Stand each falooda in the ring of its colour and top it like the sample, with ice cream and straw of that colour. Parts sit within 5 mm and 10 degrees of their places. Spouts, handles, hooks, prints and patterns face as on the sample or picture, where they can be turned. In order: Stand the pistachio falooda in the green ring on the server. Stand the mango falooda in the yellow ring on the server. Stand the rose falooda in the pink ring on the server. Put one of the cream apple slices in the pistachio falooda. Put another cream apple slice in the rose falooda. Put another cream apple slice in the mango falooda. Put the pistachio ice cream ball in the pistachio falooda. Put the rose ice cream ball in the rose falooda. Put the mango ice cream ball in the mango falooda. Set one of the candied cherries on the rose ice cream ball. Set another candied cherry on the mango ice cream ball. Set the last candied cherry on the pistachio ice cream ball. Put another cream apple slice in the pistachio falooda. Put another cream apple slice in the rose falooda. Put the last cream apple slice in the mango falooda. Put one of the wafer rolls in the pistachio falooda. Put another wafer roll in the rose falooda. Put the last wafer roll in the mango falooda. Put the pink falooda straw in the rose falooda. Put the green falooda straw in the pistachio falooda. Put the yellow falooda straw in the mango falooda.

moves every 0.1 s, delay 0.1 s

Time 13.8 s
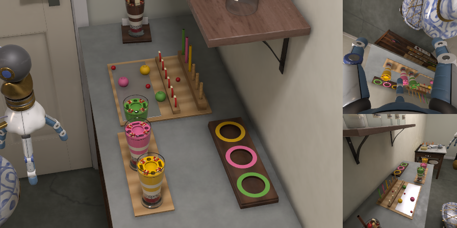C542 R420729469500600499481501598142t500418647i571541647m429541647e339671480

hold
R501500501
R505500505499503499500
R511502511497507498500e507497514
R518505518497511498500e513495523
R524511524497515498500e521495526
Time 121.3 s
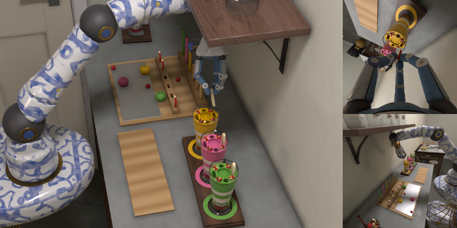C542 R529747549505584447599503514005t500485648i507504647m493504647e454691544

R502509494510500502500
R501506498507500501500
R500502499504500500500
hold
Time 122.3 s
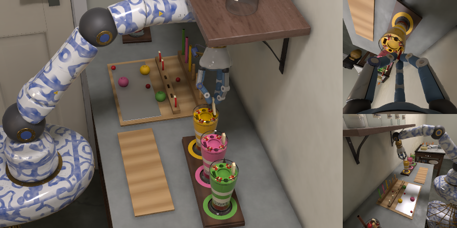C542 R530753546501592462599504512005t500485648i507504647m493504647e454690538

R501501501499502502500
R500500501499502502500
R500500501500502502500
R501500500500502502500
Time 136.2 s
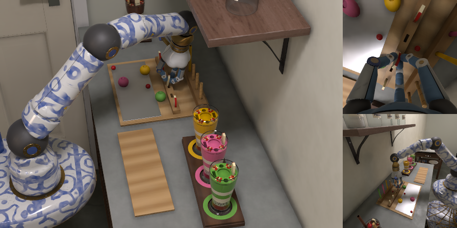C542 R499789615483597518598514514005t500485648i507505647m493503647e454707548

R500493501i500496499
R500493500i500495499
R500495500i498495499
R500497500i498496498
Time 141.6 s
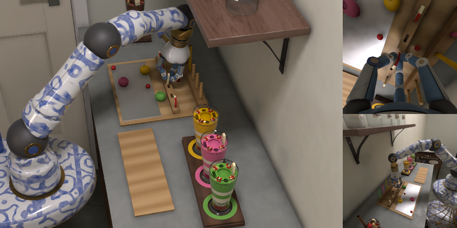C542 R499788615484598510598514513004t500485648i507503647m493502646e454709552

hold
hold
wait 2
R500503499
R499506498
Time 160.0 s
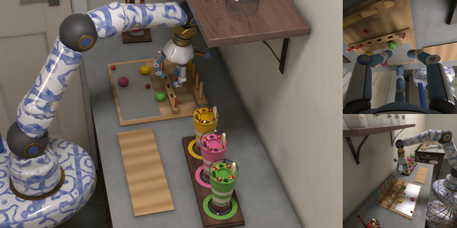C542 R500768589483598511444500417040t500472647i524514647m476514646e440696543

R480539524496486489500
R487534516498492494500
R495525507
R499514501500500499500
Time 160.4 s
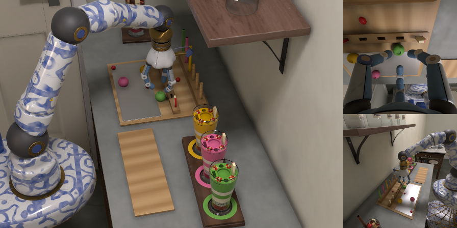C542 R492786601500600499468499405040t500472647i524514647m476514646e435696549

R499506500
hold
hold
hold
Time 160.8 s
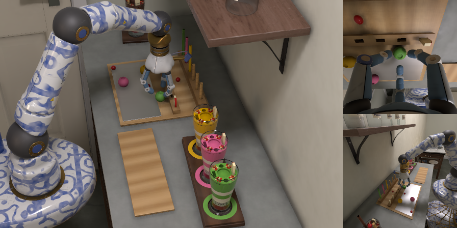C542 R491790601501600499468500405040t500472647i524514647m476514646e436696550

R500506499501500500500
R500513500
R500515500
R500512500
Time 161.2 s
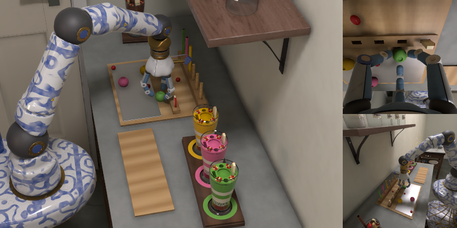C542 R491794602501600500468500405040t500472647i524514647m476514646e436697550

R500506500
hold
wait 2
Rt500506500i495497500m504497500
R500501500
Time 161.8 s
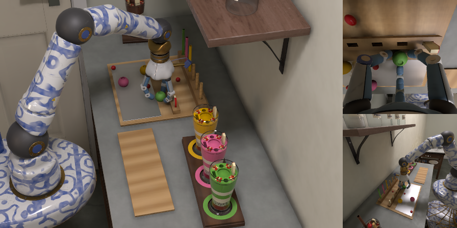C542 R491796602501600500468500405040t500472647i524514647m476514646e437698551

Rt500506500i495497500
Rt500501500i499500500m504498500
Rt500503499i496498498m503498499
Rt500506498i493496497m506497498
R500499499t500505498i494497497m504498498
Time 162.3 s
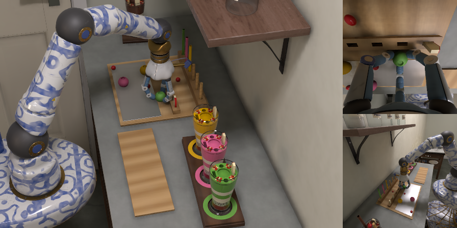C542 R491796602501600500468500405031t500477647i521512647m480512647e437698551

R500492499500500499500t500504498i495497498
R500483497500500498500
R500477486501500497500
R500475472501500496500
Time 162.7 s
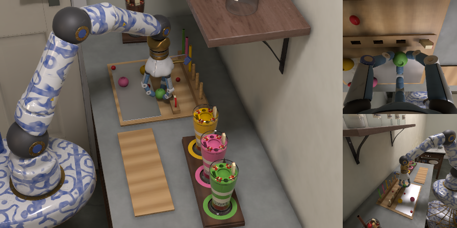C542 R491791600503600500468501405030t500478647i520512647m480512647e436696550

R502474457501500497500
R504474448500500498500
R505476444
R507478443t500504499i495496498m505497498
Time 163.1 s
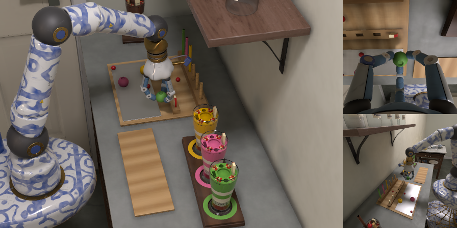C542 R492780581508600502468504405030t500478647i520512647m480512647e426689538

R511479443499500501500i494496498
R514480444
R517480444t500505498
R519480444499500500500
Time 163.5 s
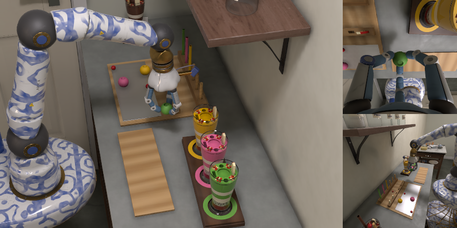C542 R497771556507600502468504405030t500477647i520512647m480511646e419686529

R520479445499500498500
R519478446500500498500
R517477445500500498500
R516477445500500497500
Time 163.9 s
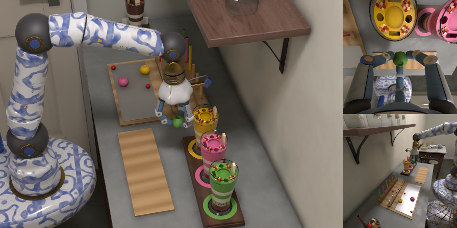C542 R505761531509600502468505405030t500478647i520512647m480512646e419686525

R519480446500500497500
R524483446500500497500
R530490448500500497500
R534495451
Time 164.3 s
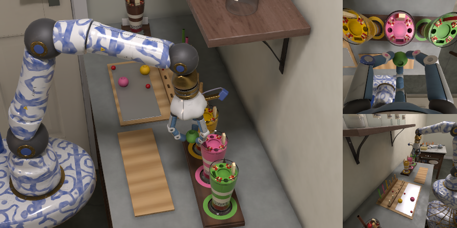C542 R515753507513599503468507405030t500478647i520512647m480512646e425687521

R537500456499501501500e545519484
R536503462498501504500
R527504473498500507500
R518505485497500509500
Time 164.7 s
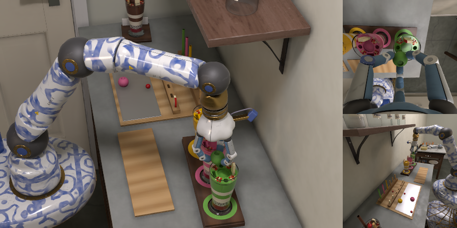C542 R529753489508600501468504405030t500478647i520512647m480512646e444695515

R509509494498500507500
R503512499499500503500i495495497m506497497
R499508501
R499504501
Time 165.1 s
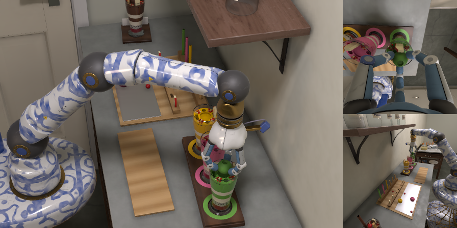C542 R532757486500600499468499405030t500478647i520512647m480512646e456704512

hold
R500500500
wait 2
R500501500
R500503501
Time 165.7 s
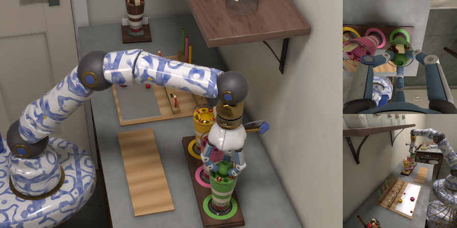C542 R532758486500600499468499405030t500477647i521511646m480512646e455703512

R500504501
R500504500i494497498m504497499
hold
hold
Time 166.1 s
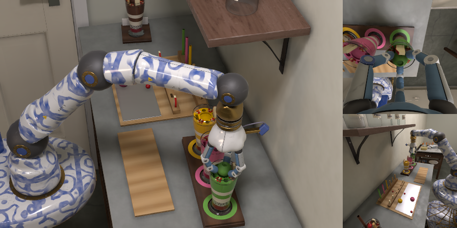C542 R532759486500600499468499405030t500477647i521511647m480512646e455703513

hold
R500501500t500502499i497498499m503498499
Rt500499500i500499500m501500500
Ri501500500m499501500
